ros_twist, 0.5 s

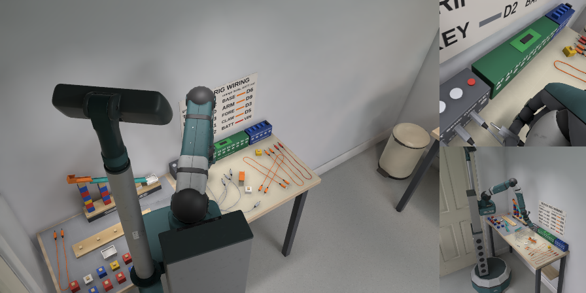R 522 -169 84, 12 45 -88, 38 -84 -38, 0, tips 18 36 106, 19 55 108, 7 45 62. Base. Camera -613 160 1449, 66 -24 -71, -34 -94 1

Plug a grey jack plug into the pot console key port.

twist: {linear: {x: 0.051, y: -0.025, z: -0.089}, angular: {x: 0.16, y: 0.12, z: -0.27}}
gripper: {position: 0.000}
thumb: {thumb_x: 0.000, thumb_y: 0.000, thumb_z: 0.000}
index: {index_x: 0.000, index_y: 0.000, index_z: 0.000}
middle: {middle_x: 0.000, middle_y: 0.000, middle_z: 0.000}
cmd_vel: {linear: {x: 0.000, y: 0.000}, angular: {z: 0.000}}
